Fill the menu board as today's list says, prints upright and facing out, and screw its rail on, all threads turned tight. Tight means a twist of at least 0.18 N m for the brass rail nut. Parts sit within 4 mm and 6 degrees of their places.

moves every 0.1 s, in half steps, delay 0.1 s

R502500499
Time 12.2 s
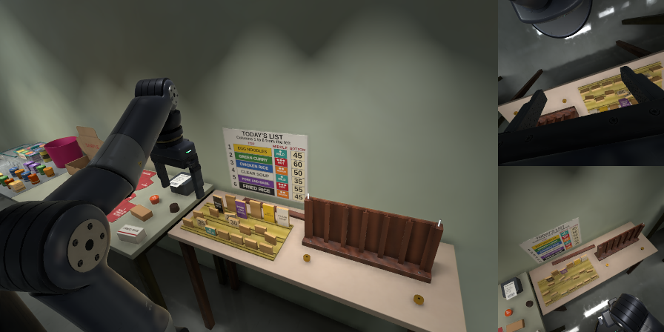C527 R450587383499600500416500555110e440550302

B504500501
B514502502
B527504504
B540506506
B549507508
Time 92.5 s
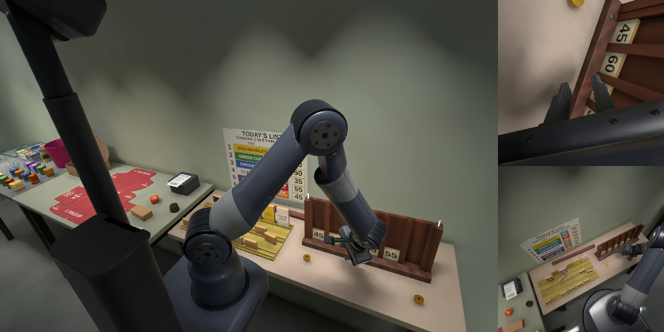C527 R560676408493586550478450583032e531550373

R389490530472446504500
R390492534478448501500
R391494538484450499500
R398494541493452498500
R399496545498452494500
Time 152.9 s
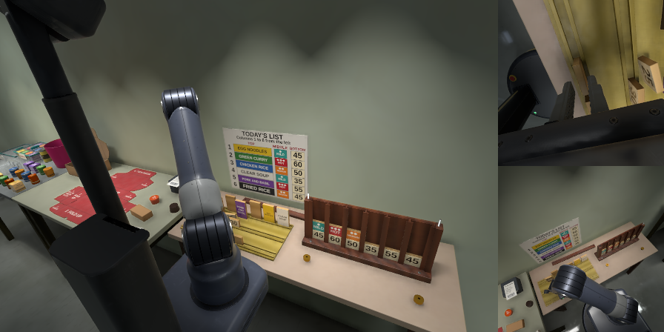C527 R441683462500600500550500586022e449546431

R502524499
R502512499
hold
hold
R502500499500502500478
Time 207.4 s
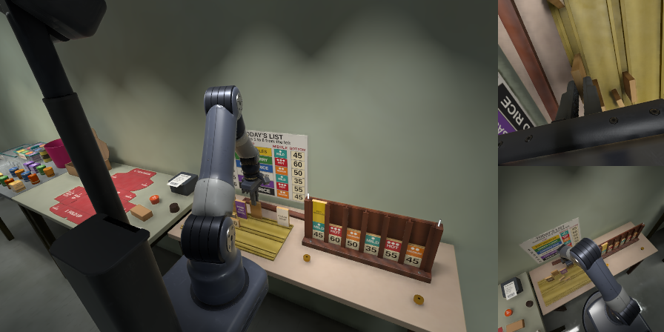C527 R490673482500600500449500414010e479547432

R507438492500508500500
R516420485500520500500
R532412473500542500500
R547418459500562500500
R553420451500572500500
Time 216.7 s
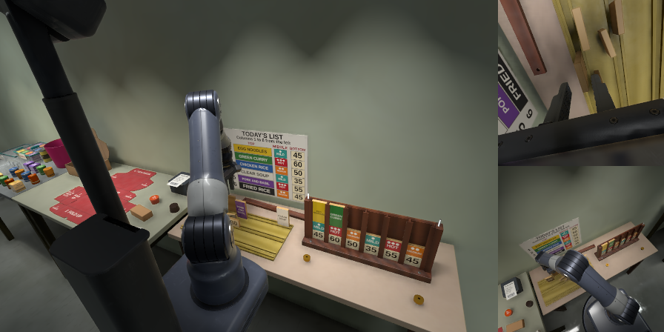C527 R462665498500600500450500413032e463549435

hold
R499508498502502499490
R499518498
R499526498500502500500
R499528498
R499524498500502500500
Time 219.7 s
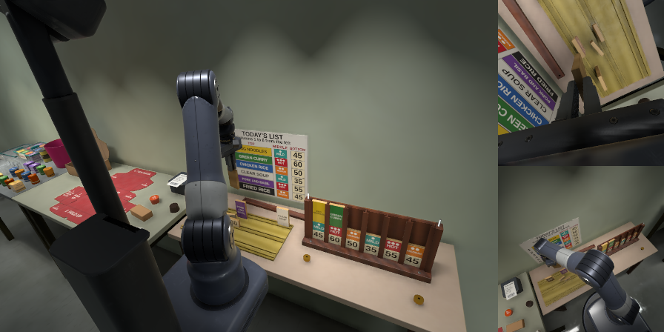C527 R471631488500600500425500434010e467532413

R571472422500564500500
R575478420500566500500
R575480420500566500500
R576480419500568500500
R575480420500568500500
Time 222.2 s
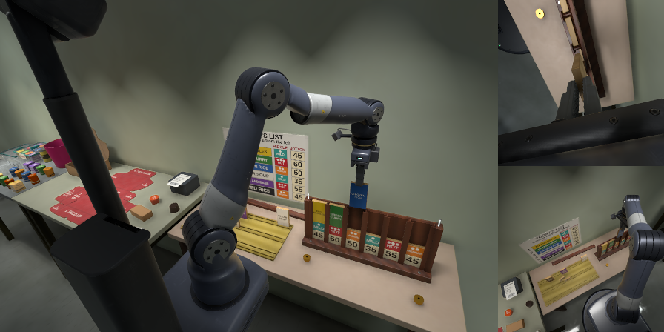C527 R577621423499600500550500587010e505533389

hold
hold
hold
R496498501
hold
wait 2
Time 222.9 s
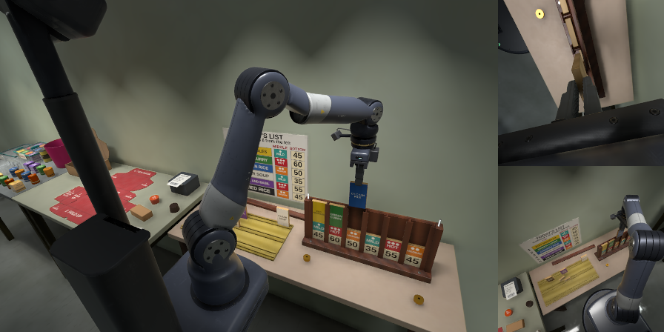C527 R576620424500600500549500587010e505533389

R498510501
R497522502
R497532500
R499536498
R500546500
R500556500
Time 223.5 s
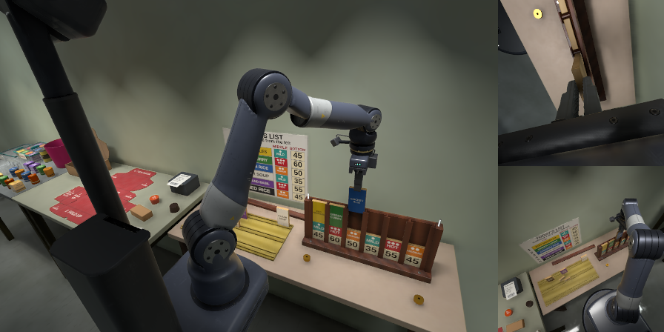C527 R576628424500600500549500587010e507534390

R500558500
R499556498
R499548498
R497536500500500500512
R498516501
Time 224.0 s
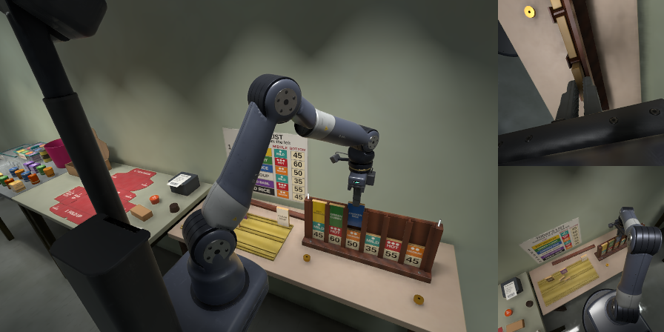C527 R576642424500600500549500587010e512538392

R499504498
hold
hold
hold
R498482501
R494466502500496500500
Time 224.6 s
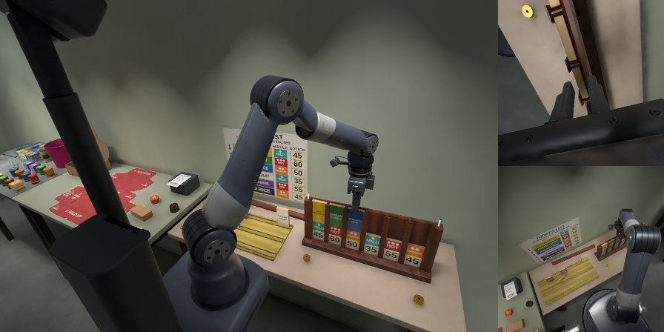C527 R576644424500600500549500587022e513538393

R481452512500478500500
R465444524500456500510
R452458532500440500500
R442478537500428500500
R442490539500426500500
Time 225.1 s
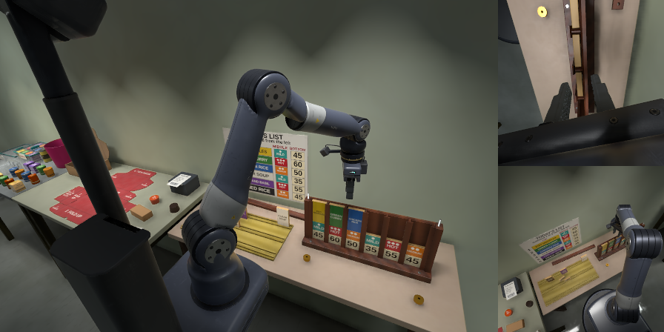C527 R569633429500600500522500598032e504533392

R442490539500426500500
R444492538498426501500
R444494538498426501500
R444496538500424500500
R445498537500424500500
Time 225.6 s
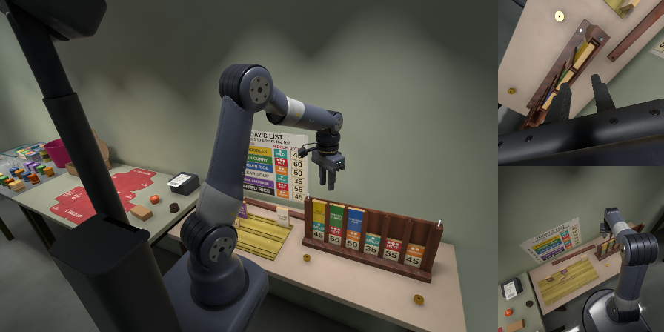C527 R554631440500600499454501589032e496530394

R448502537500426500500
R450506536500428503500
R447508536500424503500
R450512533500424500500
R453518534500426500500
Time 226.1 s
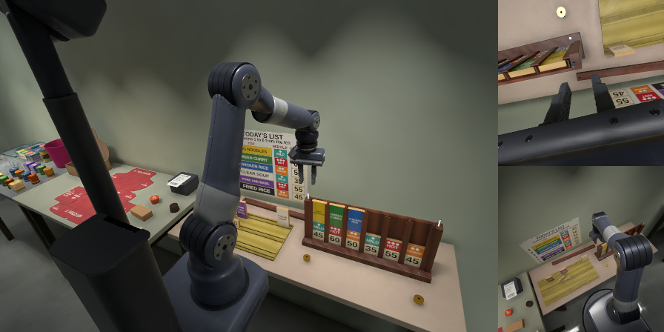C527 R539632450500600499407500537032e490529397

R457522533500426500500
R459530532500426500500
R461538528501426502500
R464548525501426502500
R467556526500426500500
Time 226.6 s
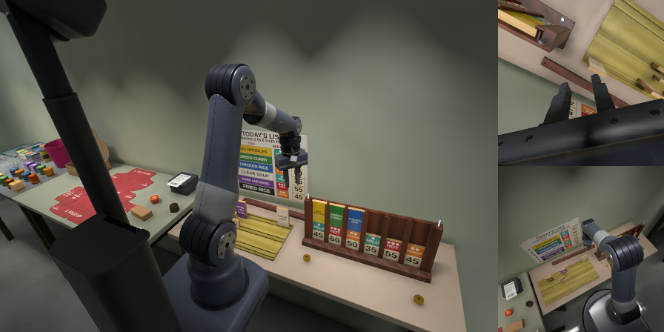C527 R527639459500600500405500467032e488531403

R468566524500428500500
R470576523500430500500
R478572517500448500500
R486562511500466500500
R491546505500480500500
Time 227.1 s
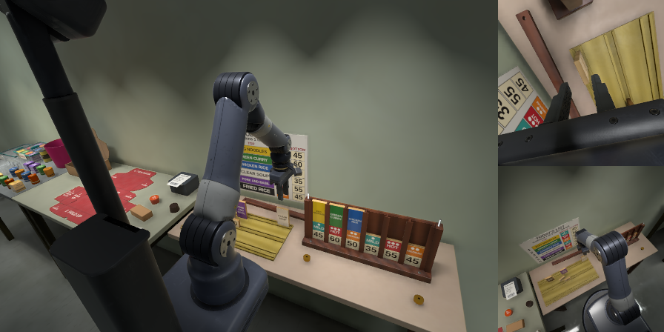C527 R519657465500600500442500418032e490537414

R496530501
R499514498
hold
hold
hold
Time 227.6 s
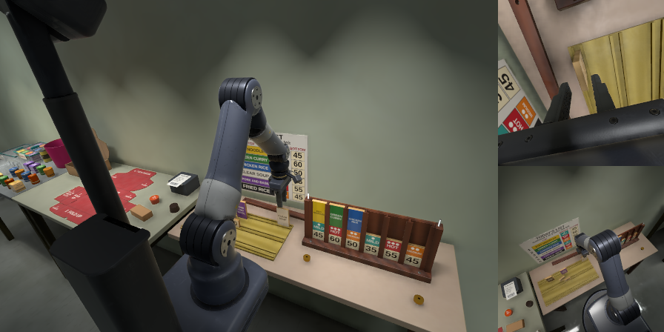C527 R518665466500600500450500413032e492541419

hold
R503498498
hold
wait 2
R500508497500500500490
R499518498
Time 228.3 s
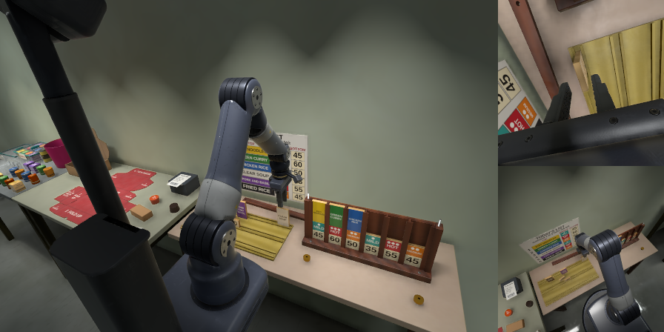C527 R519665466500600500450500414032e492541419

R499526498500502500500
R499530498
R500528497
R502520499
R500512500
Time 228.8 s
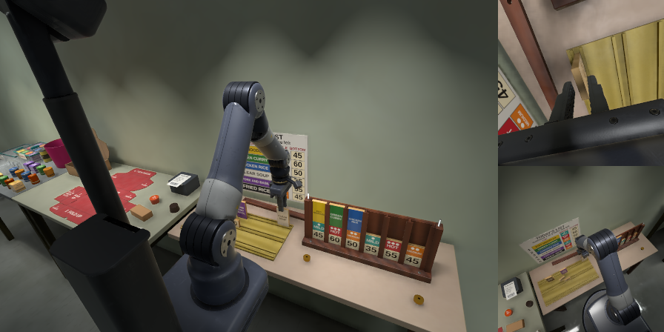C527 R518672466500600499449500414022e494544422

hold
hold
R500498497501500502478
hold
hold
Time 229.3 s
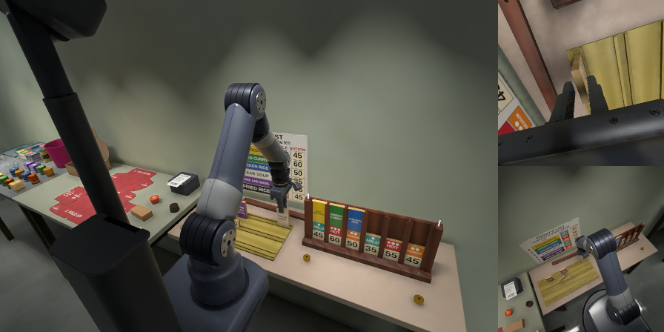C527 R518673466500600500449500414017e495545423

hold
hold
hold
R499484498
R500466497
R501440492
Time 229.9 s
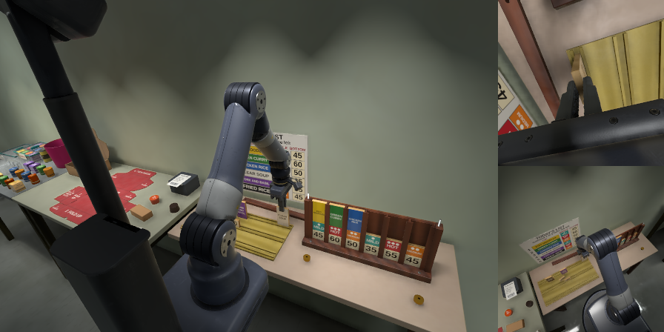C527 R518670466500600500449500414010e494543421

R501424482
R504414462
R506418442
R509422430499500498500
R514424426
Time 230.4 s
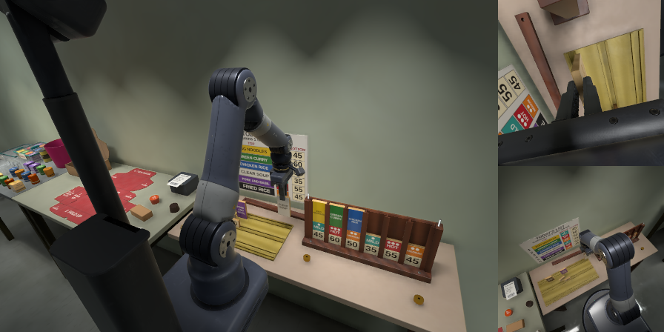C527 R520651457500600500449500414010e488533408

R521428426
R528430425
R537432426
R546436432
R558442435
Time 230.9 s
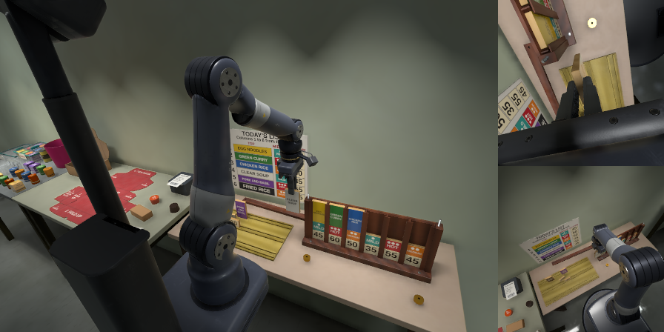C527 R527632437500600500449500414010e480524388

R569450439
R578460447500498500500
R587468456
R594478461
R598484467497500500500
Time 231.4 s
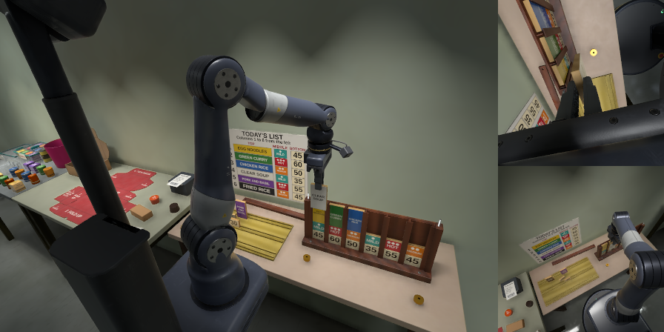C527 R548620423500600501450501413010e482524381

R600492476
R601498480
R602502485
R600504489
R587506491
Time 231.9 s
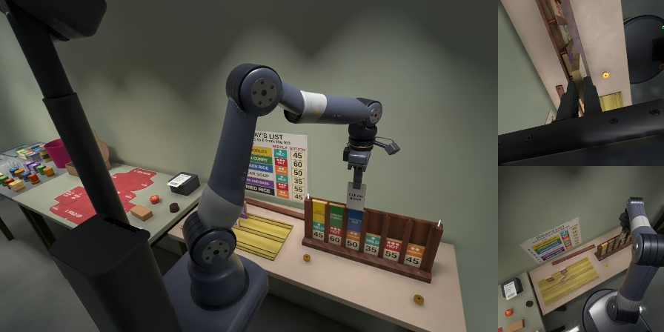C527 R575619417499600500450499413010e500530385

R571506494
R548504496
R529502495
R513500497
R502498499
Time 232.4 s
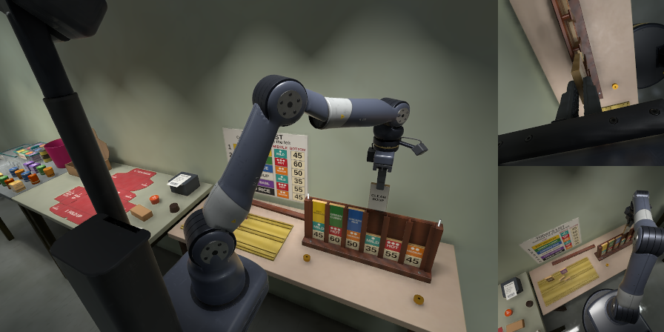C527 R590621416500600500450500413010e513537387

hold
hold
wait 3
R496498501
hold
hold
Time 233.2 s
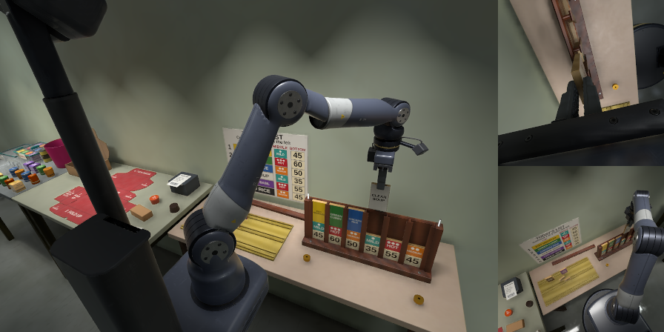C527 R590620416500600500450500413010e513537388

hold
R500512500
R500524500
R500530500
R500532500
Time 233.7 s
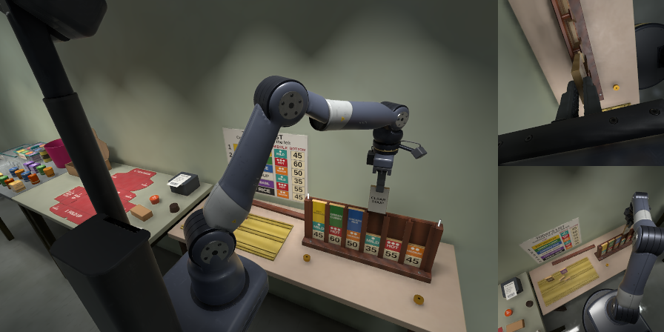C527 R590624416500600500450500413010e514538388

R500544500
R499554498
R499558498
R499558498
R500550500
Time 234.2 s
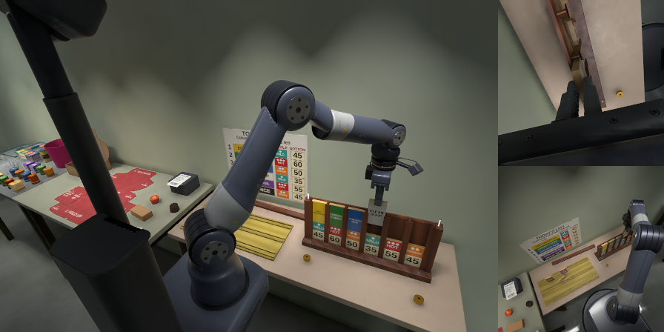C527 R590638416500600500450500413010e518541389

R500536500502500499512
R497518500
hold
hold
hold
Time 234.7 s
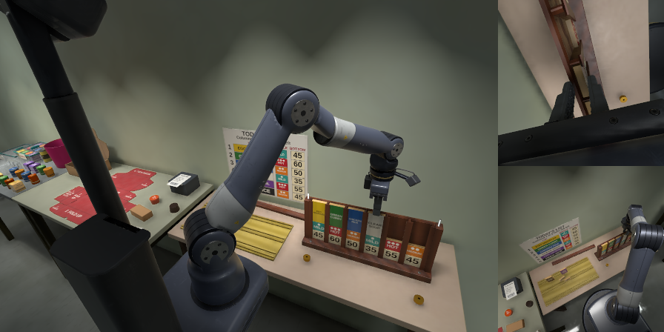C527 R590644416500600500450500413022e521543390

hold
R499484498
R493468500500500500510
R464462502
R432464507
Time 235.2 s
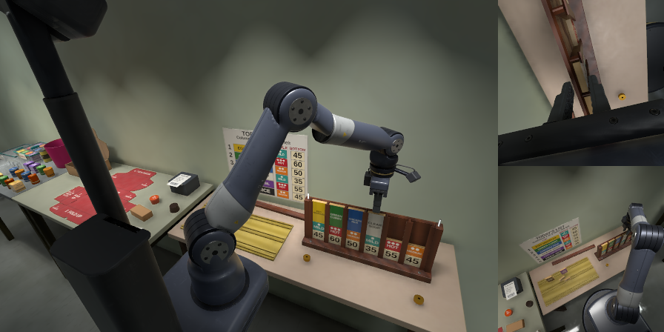C527 R589640416500600500450500413029e519542390

R409474512
R400486514
R393492519
R397494521
R397498526
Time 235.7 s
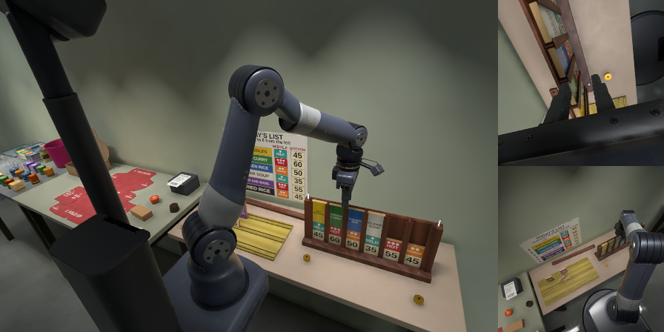C527 R563635420500600500450500413032e502531388

R396500532
R398506538
R403510542
R408514548
R410516554
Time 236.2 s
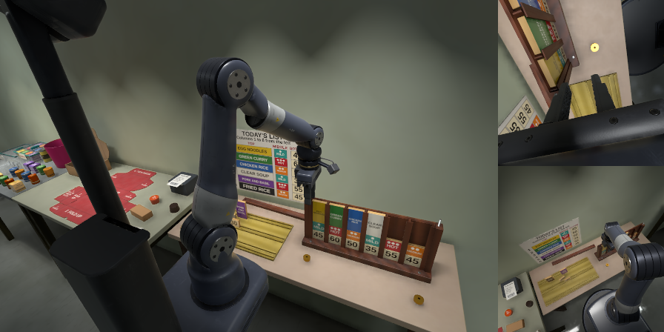C527 R536637430501600500450500413032e486525387

R417520556
R416524562
R423528567
R427530569
R430532569
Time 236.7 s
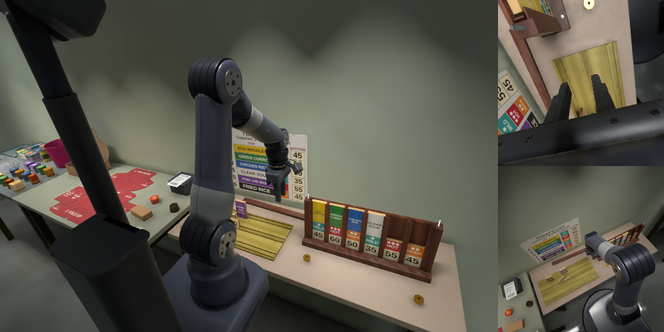C527 R512644449501600499450500413032e480526396

R429532572
R428532573
R429532572
R429534572
R432534570
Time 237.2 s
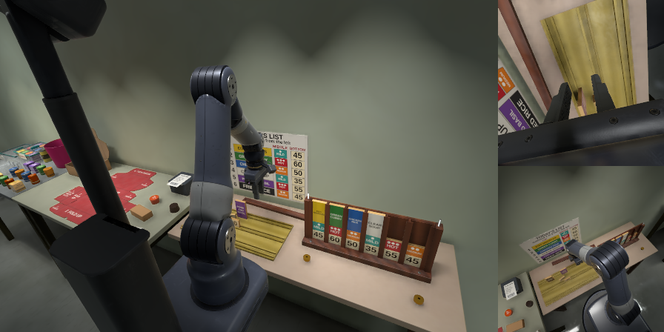C527 R492653468501600499450499413032e476533412

R431534568
R434534566
R446532554503502500500
R456530541
R472524526501500502500
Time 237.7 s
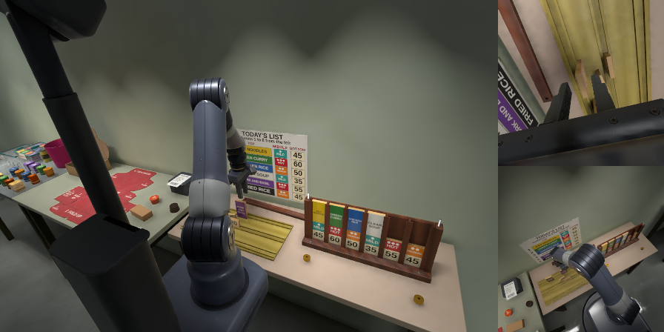C527 R477662483501600500449500414032e471540424

R485518514
R494510505
hold
hold
R502498499
hold
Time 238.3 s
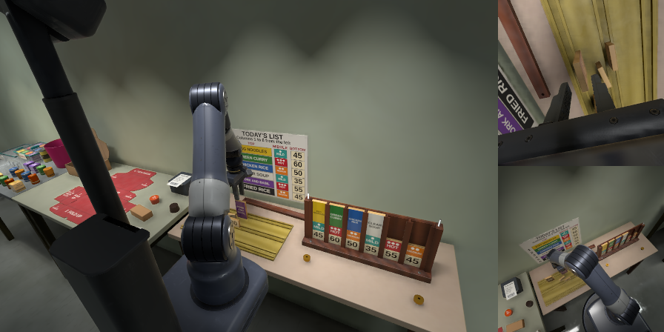C527 R474665486500600500449500414032e469543429

R500504497500500500490
R500512497
R499520498500502500500
R499526498
R499528498
R500524497
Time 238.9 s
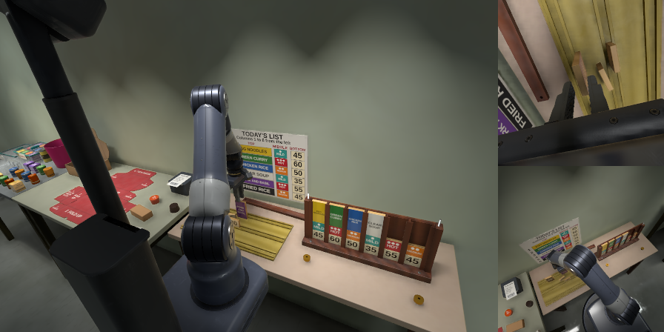C527 R473669486500600499449500414022e469546432

R502514499
R502506499
hold
hold
R500498497501502502478
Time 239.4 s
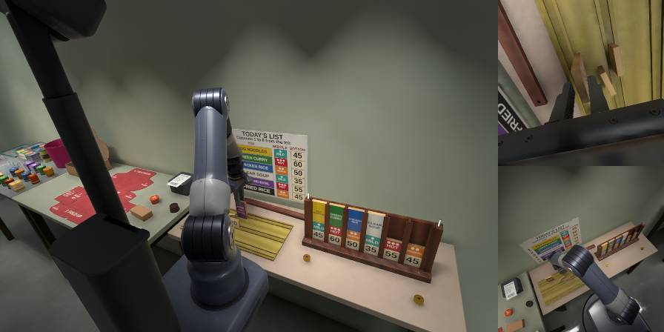C527 R473673486500600499449500414022e469548434

hold
R500498497500500500500
hold
hold
hold
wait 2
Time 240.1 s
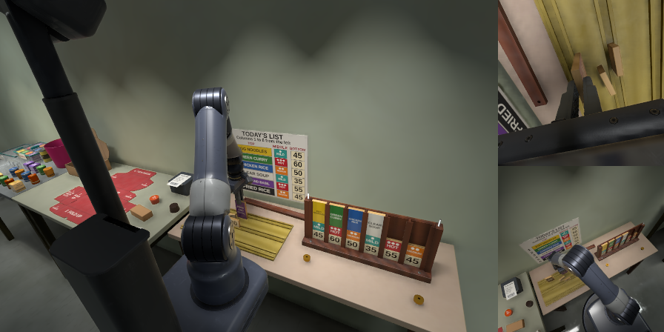C527 R473673486500600500448500414010e469548434

hold
hold
R503498498
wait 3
R500484497
R502464496
R509440488
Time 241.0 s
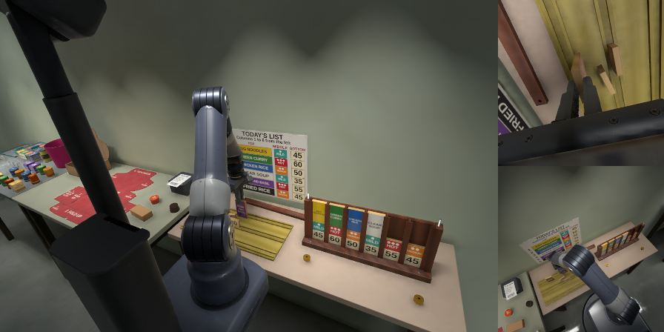C527 R474671486500600500448500414010e469547433

R520426480
R541430461
R560442444
R570450436
R573454434
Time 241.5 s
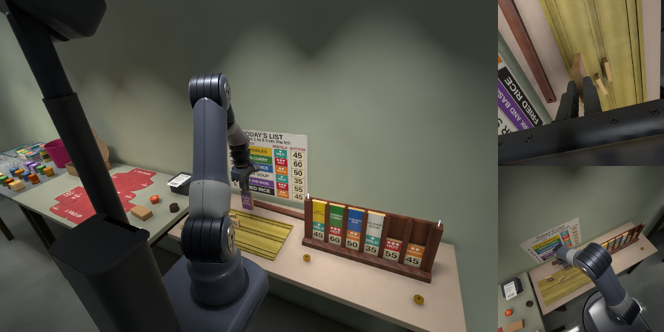C527 R484654477499600500448500414010e472536419

R572456432
R573454431
R572454432499498498500
R572454432
R573454434
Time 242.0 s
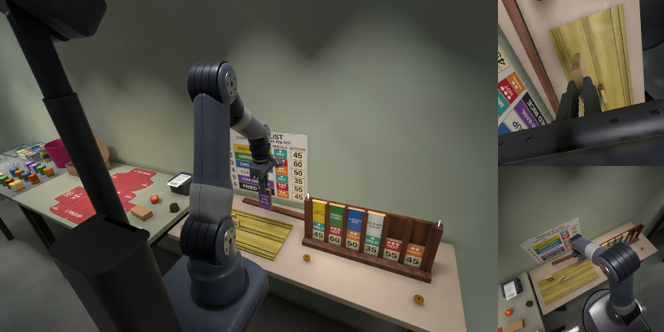C527 R503642459500600500449500414010e478528402

R573454434
R571456435
R573456434
R574456436
R578458437
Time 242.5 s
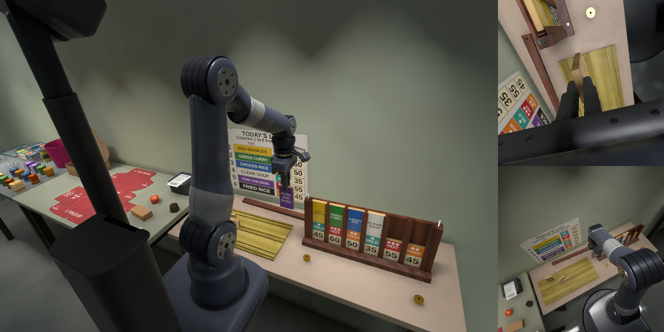C527 R523630441500600500449500414010e478524388

R582464439
R583466444
R587470443
R590474446499498498500
R593478451
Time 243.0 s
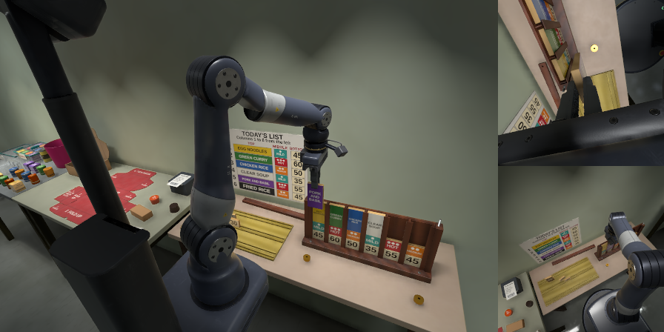C527 R545621426500600501449500414010e482524382

R596482457
R598488460
R598492463
R600496466
R601502470
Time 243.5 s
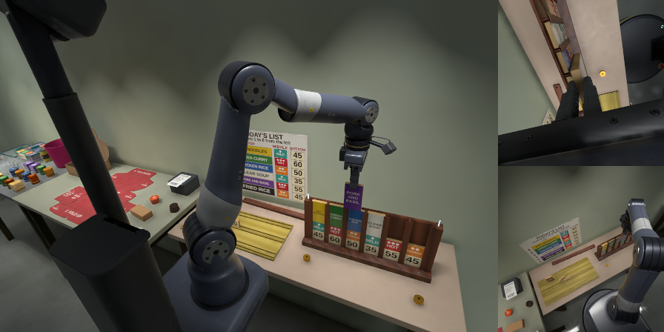C527 R572617414500600500450500413010e497528383

R602506475
R600508479
R586510484
R570510489
R548506493
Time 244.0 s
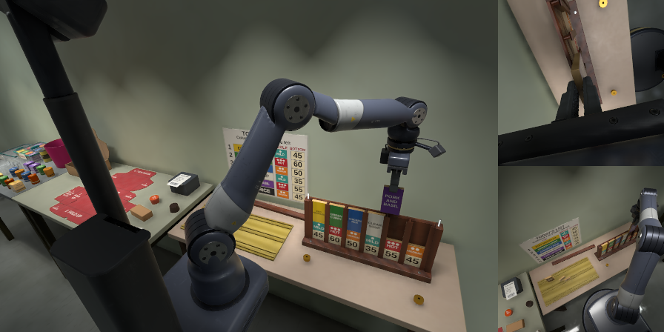C527 R598619409500600500450500413010e517539385

R529504495
hold
R502500499
hold
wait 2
R498498501
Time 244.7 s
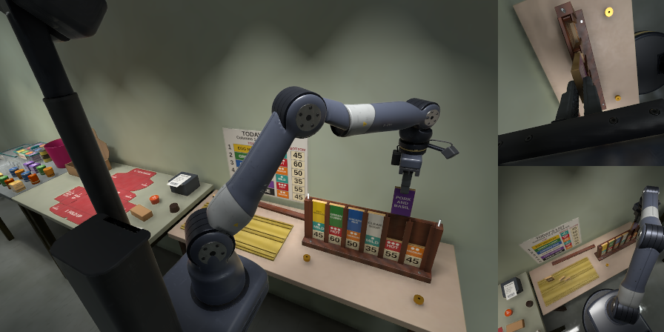C527 R604621408500600500450500413010e523544386

R497496502
hold
hold
hold
R498512501
R497524502
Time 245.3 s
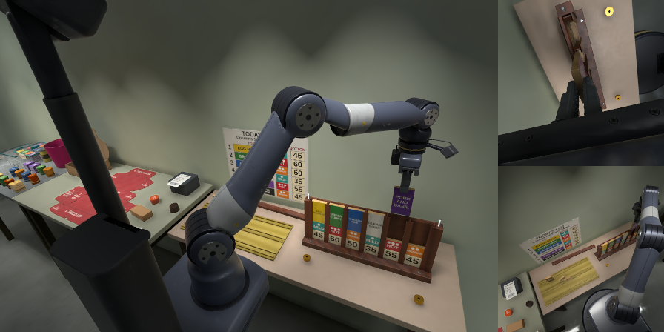C527 R604620408500600500450501413010e523544386

R497530502
R497532500
R499544498
R500554500
R499558498
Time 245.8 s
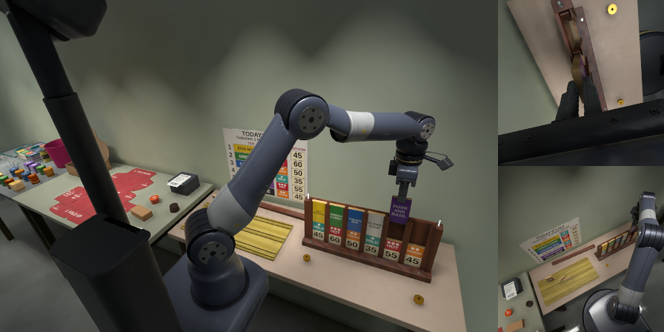C527 R603631409500600500450500413010e525546386

R500558500
R500550500
R498536501500500500512
R498518501
hold
